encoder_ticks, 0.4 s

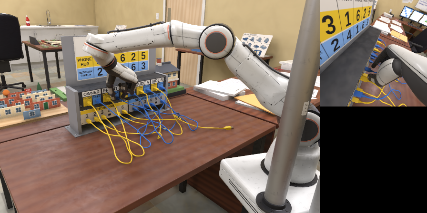R joints -58 44 57 -74 108 100, 572 496 156, 28 12 -95, 40 -92 0, 12, tips 21 43 176, 22 92 178, 9 61 102, -14 58 88, -31 56 80. Torso joints 369. Base. Camera -486 610 508, 90 -26 -36, -27 -96 2
1393,2545,2699,1203,3281,3180,12,21,43,176,22,92,178,9,61,102,-14,58,88,-31,56,80,369,0,0,2048

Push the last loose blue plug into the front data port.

1379,2485,2736,1167,3398,3177,24,21,35,176,21,97,178,8,62,106,-14,58,92,-30,55,84,369,0,0,2048
